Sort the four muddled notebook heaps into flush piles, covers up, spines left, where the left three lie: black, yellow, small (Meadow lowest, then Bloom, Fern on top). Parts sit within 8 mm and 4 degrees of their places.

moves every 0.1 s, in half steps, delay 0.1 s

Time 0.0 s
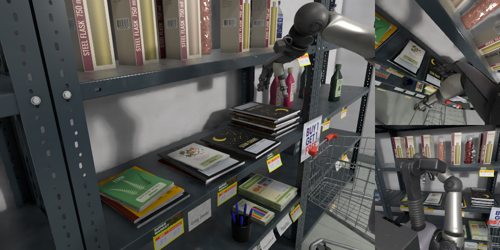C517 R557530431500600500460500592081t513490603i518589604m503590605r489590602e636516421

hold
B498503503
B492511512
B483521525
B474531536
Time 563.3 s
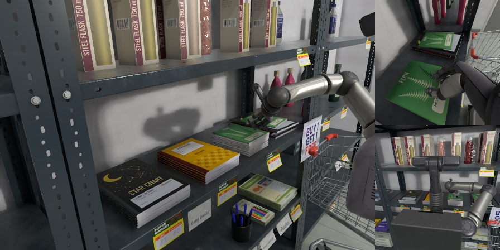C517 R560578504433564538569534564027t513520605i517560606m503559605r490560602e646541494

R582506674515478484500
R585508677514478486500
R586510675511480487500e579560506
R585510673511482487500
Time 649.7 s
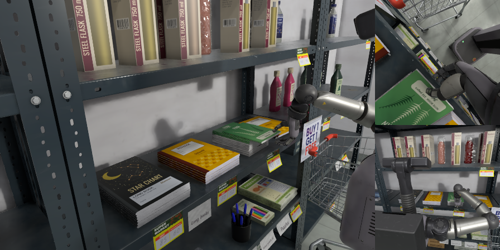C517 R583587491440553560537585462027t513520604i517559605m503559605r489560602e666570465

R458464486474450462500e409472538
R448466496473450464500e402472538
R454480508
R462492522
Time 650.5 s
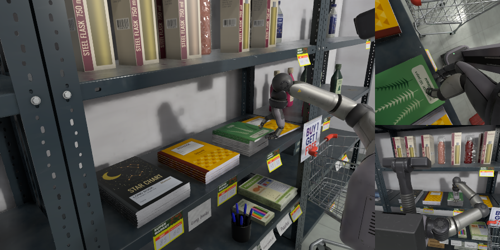C517 R571583494439571536561570463027t513520604i517559605m503559605r489560602e648565472

R480498518e485488501
R488498508
hold
R505492493i501500500
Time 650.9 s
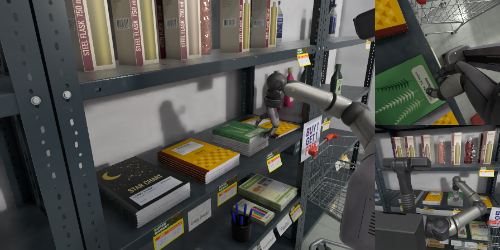C517 R568583497439571536561571464027t513520604i517559605m503559605r489560602e644563473

R512484485503502503500
R523464468513512518500
R526444452525524537500
R530432443539536551500i499500500
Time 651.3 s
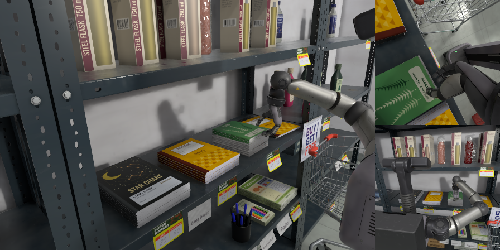C517 R570579495437566541555575464027t513520604i518559605m503559605r489560602e647563472

R525434445542538554500
R515454461532528540500
R506476479
hold
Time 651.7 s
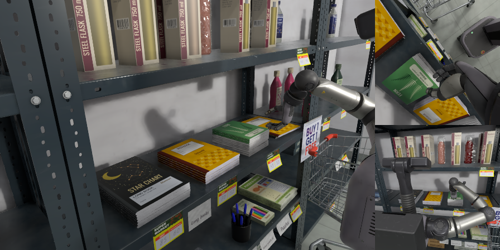C517 R574568487433536565526593475027t513520604i517559605m503559605r489560602e659564468

hold
R498498499
R501498496
R512498485
R526500471
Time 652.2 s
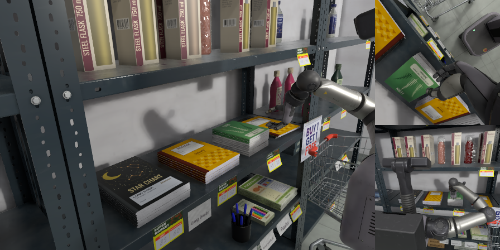C517 R574568487434534566524594476027t513520604i517559605m503559605r489560602e660564468

R536498460
R538498461
R526498471
hold
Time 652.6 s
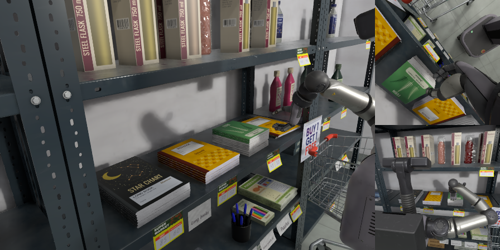C517 R579568483433534566524594476027t513520604i517559605m503559605r489560602e664565466

hold
hold
B501499500
B508495500
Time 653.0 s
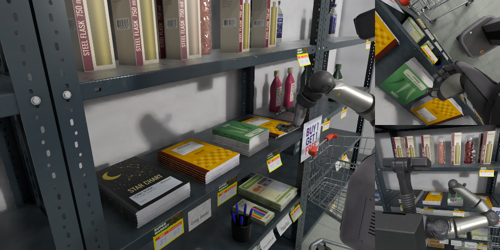C517 R581568480433534566524594476027t513520604i517559605m503559605r489560602e665565465

B521487500
B534479499
B539475499
B536477499
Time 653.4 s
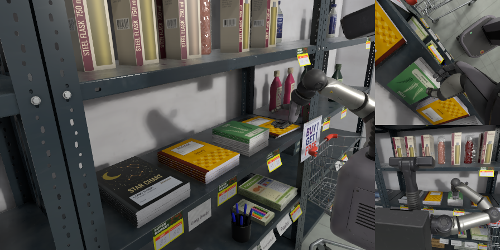C517 R579568491434534566524594476027t513520604i517559605m503559605r489560602e663565474

B525484500
B511494500
hold
hold
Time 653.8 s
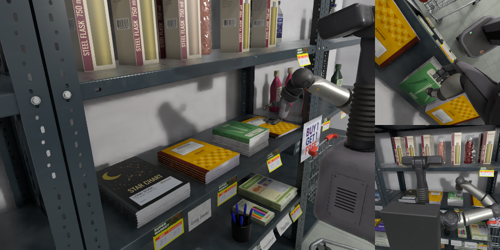C517 R576568503434535566525594475027t513520604i517559605m503559605r489560602e660565487

hold
hold
hold
hold
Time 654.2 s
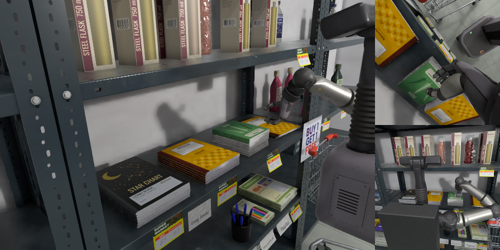C517 R576568501434534566524594476027t513520604i517559605m503559605r489560602e660565486

R501500503503498497500
R514510537514490486500
R533522578528482472500
R551536621543472459500
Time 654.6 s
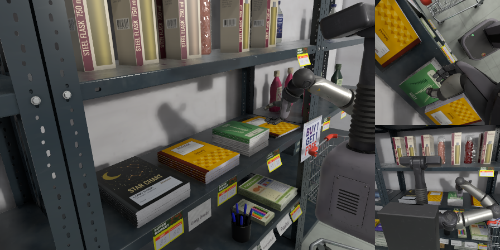C517 R577568503433534566527594478027t513520604i517559605m503559605r489560602e661566486

R562544647553464449500
R569548663560460443500
R573548670563458440500
R575546676560454431500
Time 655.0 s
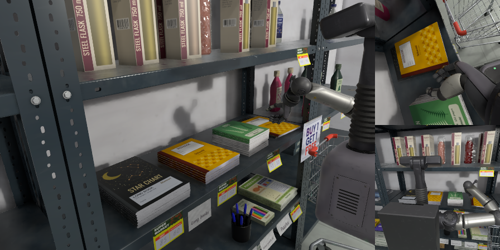C517 R588576530430535562556581517027t513520604i517559605m503559605r489560602e668571482

R576542680554448420500
R576540684543442409500
R575540682534438404500
R564538654523444415500
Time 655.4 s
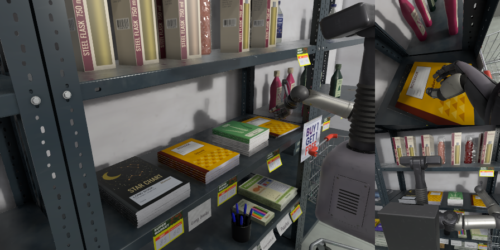C517 R601584560432552552573540556027t513520604i517559605m503559605r489560602e671575480

R548536616516456434500
R526536567508472460500
R510534531
R501530509502496494500
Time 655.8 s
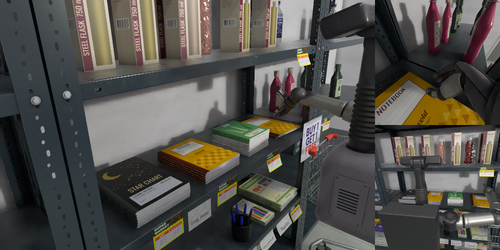C517 R610592579443572541565509576027t513520604i517559605m503559605r489560602e666573484

R496524499
R489514489
R481506482
R481500482
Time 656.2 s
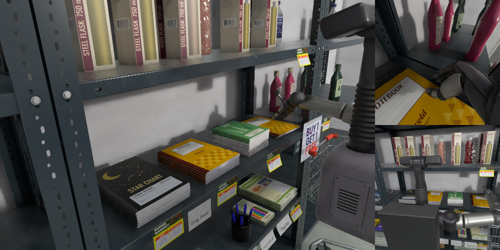C517 R609596579444572541564507576027t513520604i517559605m503559605r489560602e666574484

hold
hold
Rr501499499
hold
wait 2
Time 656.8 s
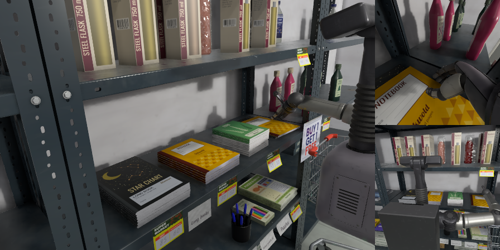C517 R607596577444572541564507576027t513520604i517559605m503559605r490560602e666574484

hold
R497496497r500498500
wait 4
R481500482
R463500467
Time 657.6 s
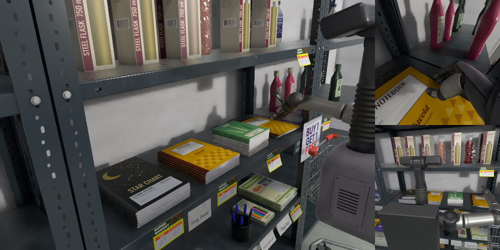C517 R607596577444572541564507576027t513520604i517559605m503559605r490559602e666574484

R455500462
R459498466r499499500
R475498480
R487494489
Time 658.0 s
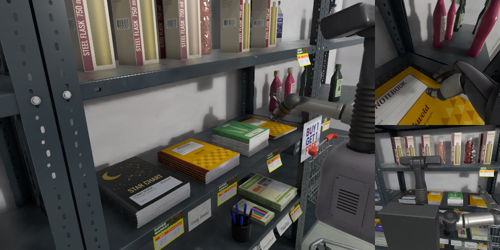C517 R601596572444572541565507576027t513520604i517559605m503559605r490559602e665574484

R497476497
R494458500
R474460505
R448476515r501501500e453490527
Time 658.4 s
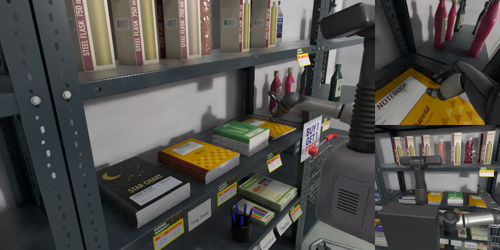C517 R599593571444572541564507576027t513520604i517559605m503559605r489559602e664573485

R405492526500498500500e418490542
R369500536500496500500
R346502541
R344502540500496500500
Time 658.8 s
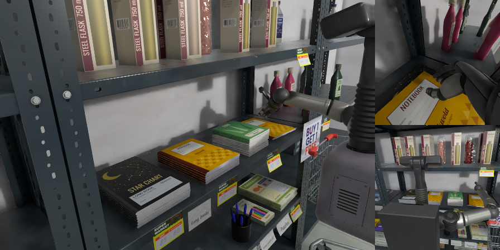C517 R586590575443572540564508577027t513520604i517559605m503559605r490560602e653571491

R368500534
R401502525
R443508515
R474518505
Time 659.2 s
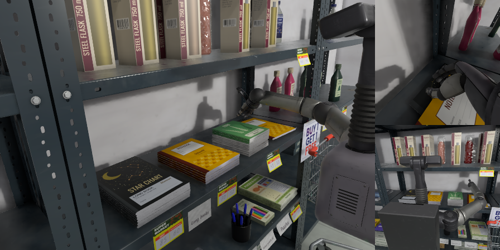C517 R563591582443572538562508578027t513520604i517559605m503559605r490560602e629568496

R494524500
R501526496
R509518488
R517508477
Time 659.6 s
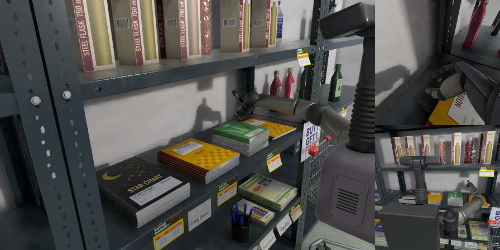C517 R559594583443572539562508578027t513520604i517559605m503559605r490560602e625569496

R533500459
R544496446
R551498438e585512489
R552498436
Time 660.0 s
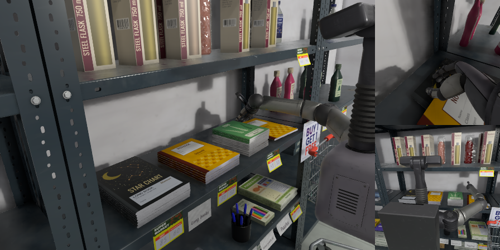C517 R564596577443572539562508578027t513520604i517559605m503559605r490560602e634570496

R544498446
R533498459r499499500
R518498475
R507496488
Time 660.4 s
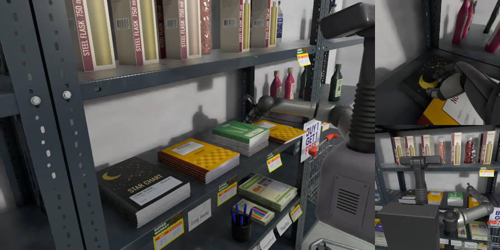C517 R571596568443572539562507578027t513520604i517559605m503559605r490560602e646572493

R501476496
R501456496
R517454483493512508500
R539466463485530518500
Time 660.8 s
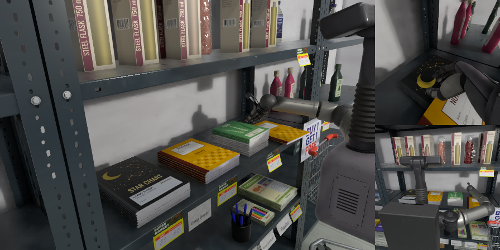C517 R573593567443572539562508578027t513520604i517559605m503559605r489559602e647571493

R576480434471554532500
R603486413462572545500
R622490396454582553500
R626494391452584559500
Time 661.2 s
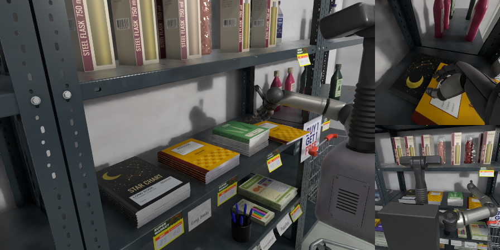C517 R583589558442568544577529557027t513520604i517559605m503559605r489559602e655570490

R627498389452584561500
R627504389453582563500
R627508389451580567500
R624514393453576568500e602550393
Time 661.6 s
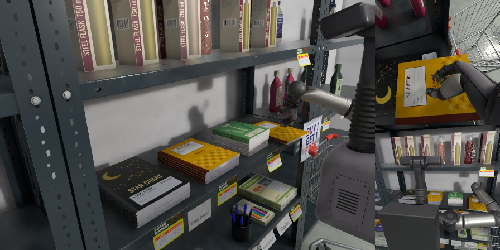C517 R605588540443560556575566505027t513520604i517559605m503559605r489559602e671574480

R602518410461564558500
R577522431471548544500
R543532460483528528500
R519546484
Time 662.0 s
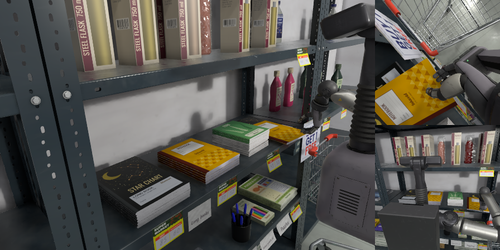C517 R623590524446554565541584464027t513520604i517559605m503559605r489559602e685582463

R503556497497504503500
R497554501
R497536501
R498518499
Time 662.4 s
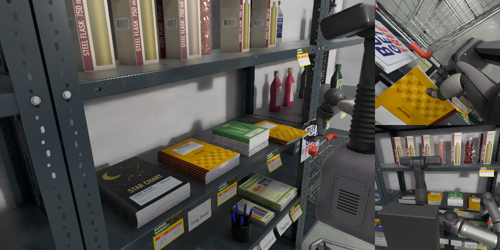C517 R626598522447553566533585459027t513520604i517559605m503559605r489559602e689585457

hold
hold
R498498499
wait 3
R497498501
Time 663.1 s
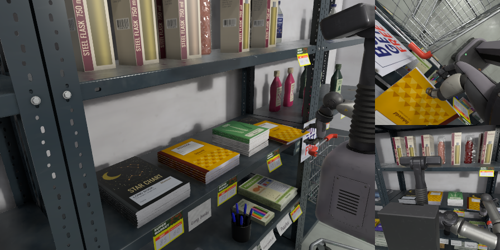C517 R626601522447553566534585459027t513520604i517559605m503559605r489559602e689585456

hold
hold
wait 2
Re504488495
Re508474490
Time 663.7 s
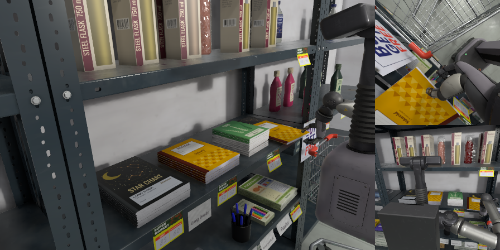C517 R626601522447553566534585459027t513520604i517559605m503559605r489559602e689585456

Re508470490
Re509468488
R498500499
hold
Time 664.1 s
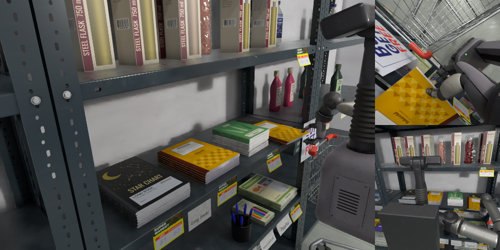C517 R626601522447553566534585459027t513520604i517559605m503559605r489559602e690581455

hold
hold
R489498507
R479498516500502500500
R467500524
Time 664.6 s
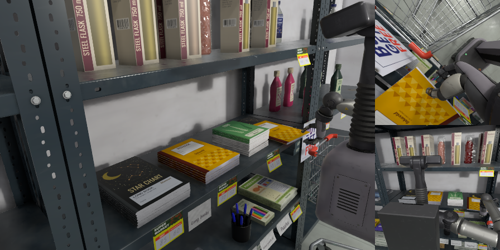C517 R625601522447553566533585459027t513520604i517559605m503559605r489559602e690579455

R464500527500504500500
R467500526
R474498518504504501500
R485494507515502512500
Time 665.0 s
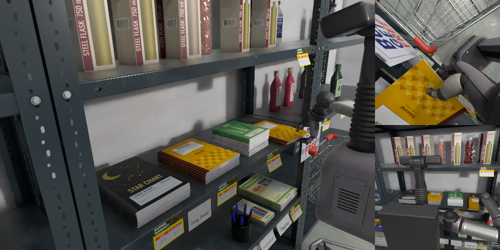C517 R620601527448553567533585458027t513520604i517559605m503559605r489559602e687578461

R497486497531500525500
R506480489551500540500
R510474485566500551500e549544369
R508472484565500550500r501500500
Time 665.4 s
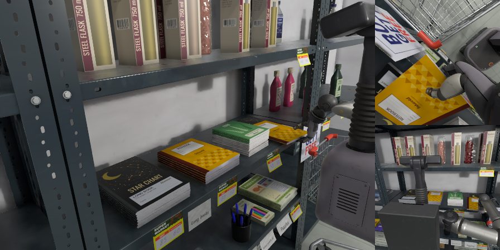C517 R619600528443536574522593471027t513520604i517559605m503559605r489559602e690580455

R506474485555498542500t500504500i500495500
R504484491534498528500t500505500i500499500
hold
R500498500505500504500t500504500
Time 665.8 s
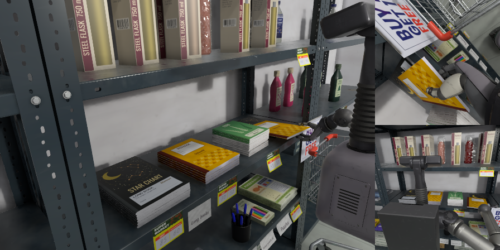C517 R620595526439497579499600502025t513521604i517559606m503559605r490560602e694588437

Rt500504500
Rt500504500
R498498499t500504500
Rt500504500
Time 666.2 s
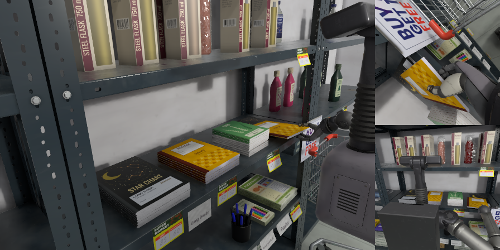C517 R620594526439492579495600507020t513527604i517560606m503560605r490560602e694589435

Rt500504500
Rt500504500
Rt500504500
Rt499504500
